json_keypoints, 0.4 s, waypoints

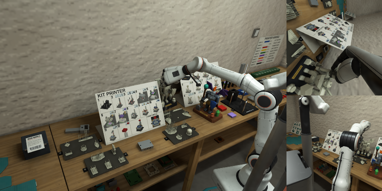R 649 381 207, 71 6 -70, -16 98 -7, 0, tips 23 52 176, 23 77 178, 9 64 89, -14 61 79, -31 59 72. Base. Camera -536 864 853, 83 -23 -51, -23 -97 6
{"arm": {"points": [564.1, 374.0, 291.4, 650.8, 371.6, 207.8, 647.6, 391.2, 206.3], "thumb": [23.4, 51.7, 176.2], "index": [23.2, 76.9, 178.0], "middle": [9.3, 64.4, 89.1], "ring": [-14.2, 60.7, 79.4], "little": [-31.2, 59.5, 72.3]}, "base": [0.0, 0.0, 0.000]}

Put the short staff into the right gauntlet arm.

{"arm": {"points": [566.1, 370.1, 290.1, 651.9, 370.7, 205.6, 648.2, 390.4, 204.4], "thumb": [24.2, 58.4, 174.3], "index": [24.1, 70.8, 176.0], "middle": [9.2, 64.5, 89.0], "ring": [-14.4, 61.0, 79.0], "little": [-30.7, 59.4, 72.4]}}
